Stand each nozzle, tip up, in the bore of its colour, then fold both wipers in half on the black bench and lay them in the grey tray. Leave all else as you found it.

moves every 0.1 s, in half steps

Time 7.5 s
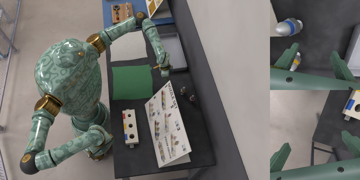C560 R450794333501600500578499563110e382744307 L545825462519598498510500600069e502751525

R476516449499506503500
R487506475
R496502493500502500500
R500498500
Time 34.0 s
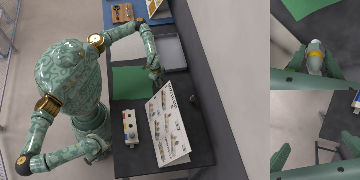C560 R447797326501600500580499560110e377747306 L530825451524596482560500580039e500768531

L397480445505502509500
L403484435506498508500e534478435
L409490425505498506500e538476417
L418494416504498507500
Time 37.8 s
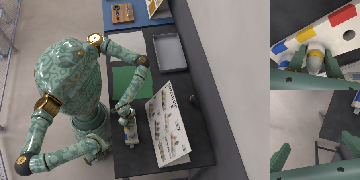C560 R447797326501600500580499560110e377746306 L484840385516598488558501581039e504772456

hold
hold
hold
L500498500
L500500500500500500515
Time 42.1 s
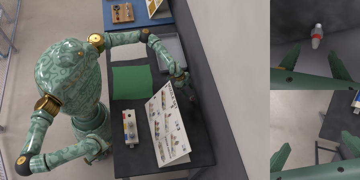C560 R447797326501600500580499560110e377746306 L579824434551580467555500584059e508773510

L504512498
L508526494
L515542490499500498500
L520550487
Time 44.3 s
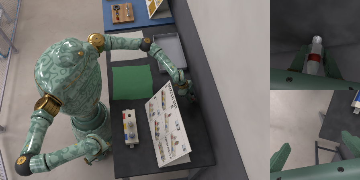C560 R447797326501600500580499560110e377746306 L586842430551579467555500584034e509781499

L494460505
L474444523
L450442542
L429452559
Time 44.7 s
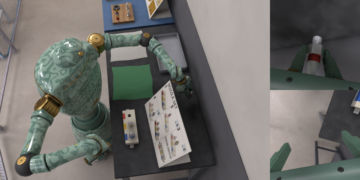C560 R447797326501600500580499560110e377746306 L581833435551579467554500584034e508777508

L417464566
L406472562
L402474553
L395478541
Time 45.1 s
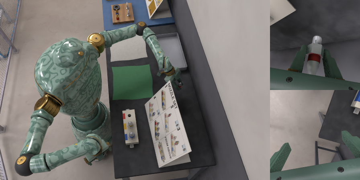C560 R447797326501600500580499560110e377746306 L565827446552579467554500584034e501773528

L393480529e463484560
L388484511e474484541
L387488496501502502500
L390490478
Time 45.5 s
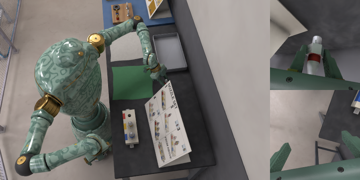C560 R447797326501600500580499560110e377747306 L540823450552579467555500584034e495770538

L391492464
L396494452
L401496443
L406496432499500503500
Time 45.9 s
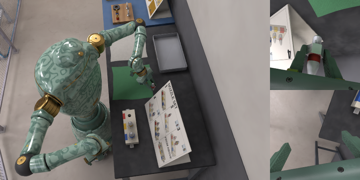C560 R447797326501600500580499560110e377746306 L519821441551579466555500584034e500772530

L411496424
L417496419e549500373
L424496418500502500500
L424496415
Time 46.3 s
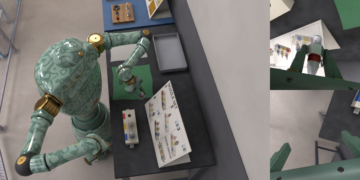C560 R447797326501600500580500560110e377746306 L502821424551579466555501583034e510773505

L424498415
L428498418
L434502426
L451518444
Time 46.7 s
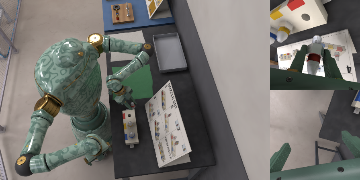C560 R447797326501600500580500560110e377746306 L487821406551579466555501583034e510771476

L467534463
L484542481
L493540495
L496524502
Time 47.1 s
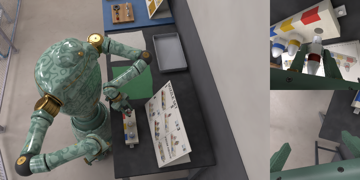C560 R447797326501600500580499560110e377746306 L483829401550579465555501583034e508777468

hold
hold
hold
L500500500
L498504501
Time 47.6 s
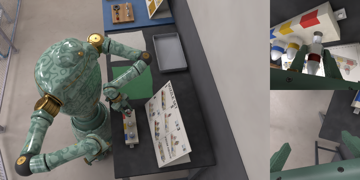C560 R447797326501600500580499560110e377746306 L483830401550579465555501583034e508778469

L499508503
L499510503
L498510501
L498510501
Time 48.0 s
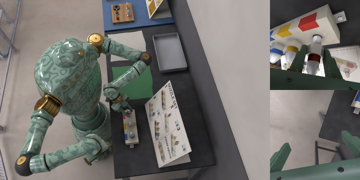C560 R447797326501600500580499560110e377746306 L483833401550579465556501583034e508780469

L498510501
L500510500
L498510501
L498510501
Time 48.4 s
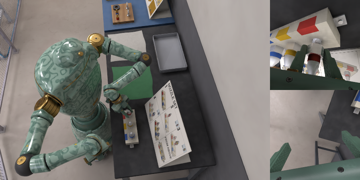C560 R447797326501600500580499560110e377746306 L483835401550579465555501583034e507782469

L498510501
L500510500
L501510502
L499510503
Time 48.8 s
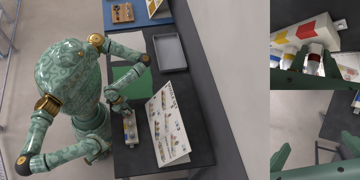C560 R447797326501600500580499560110e377746306 L483838401550579465556501583034e507784469

L498510501
L498508501
L498498501
hold
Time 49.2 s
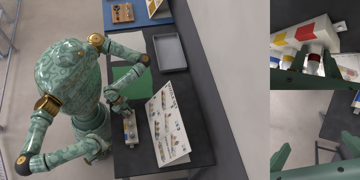C560 R447797326501600500580499560110e377746306 L483839402551579465556501583034e507784469

L500498500
hold
hold
hold
L500500500500500500515
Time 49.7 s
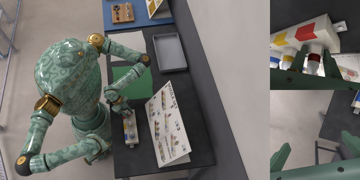C560 R447797326501600500580499560110e377746306 L483839401550579465555501583034e507784470

hold
hold
hold
L498498501
L498482501
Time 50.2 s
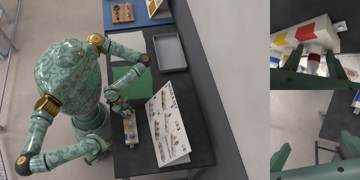C560 R447797326501600500580499560110e377746306 L483839401550579465555501583049e507784469

L499462503
L502434504502502499500
L505414509504506500493
L510424524508516503500
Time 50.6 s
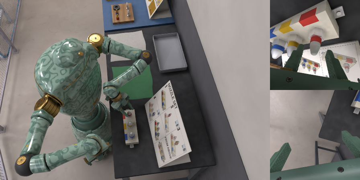C560 R447797326501600500580499560110e377746306 L483826402550580465557500582042e509775470

L516448539513526502500
L520470548515532503500
L520484548515532503500
L520494548516532505500
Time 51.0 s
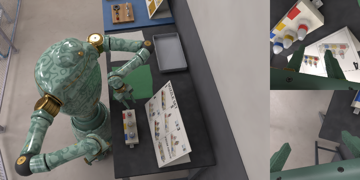C560 R447797326501600500580499560110e377746306 L487818411540584464573494568042e512770486

L520496548518534504500
L520494546517534502500
L520494546517534502500
L520494546515534503500
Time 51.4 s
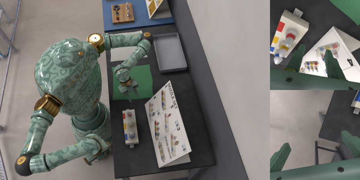C560 R447797326501600500580499560110e377746306 L491818421529590467587489547042e511770502

L520494546516534505500
L520494546518534504500
L520494546517534502500
L520494546517534502500
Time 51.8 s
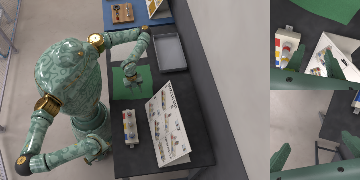C560 R447797326501600500580499560110e377746306 L495816431518594472597488523042e507769515

L519494549517534502500
L520494548518534504500
L520494548518534504500
L520494548517534502500
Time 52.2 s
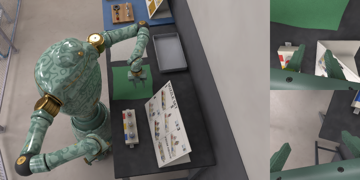C560 R447797326501600500580499560110e377746306 L500815441509598480599490497042e504768523

L521492550517534502500
L522492552517532502500
L522494552518532504500
L522494552515532503500
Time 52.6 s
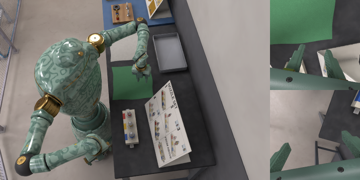C560 R447797326501600500580499560110e377746306 L504814452503600491596495472042e501766528

L523492549515530503500
L518494538513524502500
L512496528510518502500
L506498515
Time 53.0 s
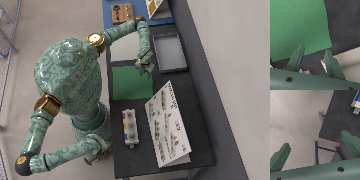C560 R447797326501600500580499560110e377746306 L508813460500600499589500455042e499765531

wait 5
L500500500
hold
hold
hold
R499500503
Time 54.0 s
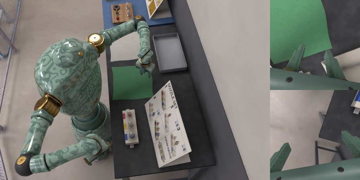C560 R447797326501600500580499560110e377746306 L508813461500600500589500454042e499765532

R502500508504500498500
R506502515508498498500
R508502525510498497500
R511504535513498495500e507498501
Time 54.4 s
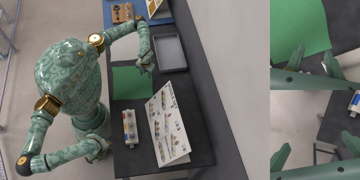C560 R448797329502600505579496561110e378747306 L508813460500600500589500454042e499765532

R514504545520500494500e503494501
R517502554523500492500e507498501 L498500501
R520500564528500492500e508506498
R520498573532502492500e511506499
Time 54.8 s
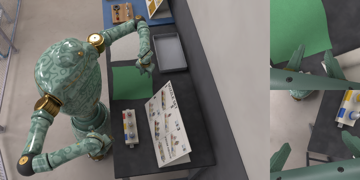C560 R451798338506598517579485560110e380747306 L508813461500600500589500454042e499765532

R523492583538506491500e509502500
R526484588543510491500e509502500
R527478596548512493500e513506500
R529470600554516495500e513506500
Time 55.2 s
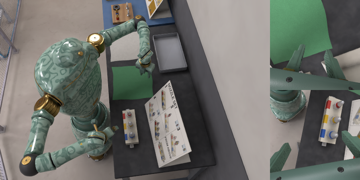C560 R457795358513587547580463547110e382747306 L508813461500600500589500454042e499765532

R532458601558522499500e515510499
R536446596560528503500e512508498
R542440589562534506500e512510498
R550434578566540511500e513508500
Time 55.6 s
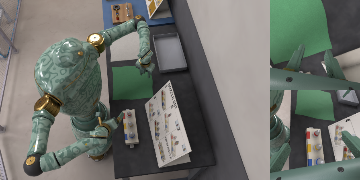C560 R464785378524562575586451512110e386748306 L508813461500600500589500454042e499765532

R554432564568544519500e515512499
R561434547569548525500e517512502
R568440530568552530500e520516499
R574454511567556537500e520514499
